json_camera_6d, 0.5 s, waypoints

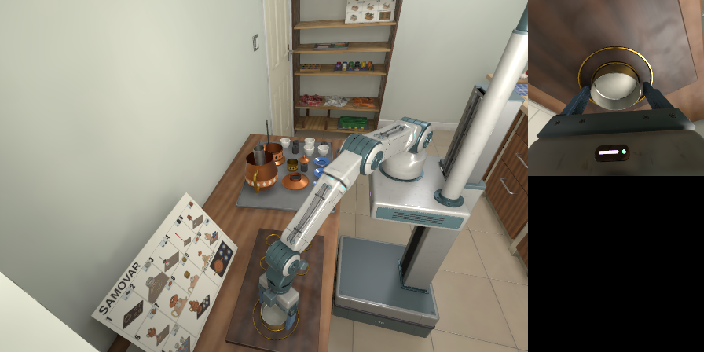R 34 399 768, -6 86 50, 69 40 -61, 97. Camera 827, -8 -79 -61
{"arm": {"position": [0.034, 0.399, 0.768], "rotation": [0.723, -0.307, 0.620, 0.689, 0.398, -0.606], "gripper": 0.097}}

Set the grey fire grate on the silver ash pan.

{"arm": {"position": [0.051, 0.310, 0.791], "rotation": [0.763, -0.252, 0.596, 0.640, 0.426, -0.639], "gripper": 0.097}}
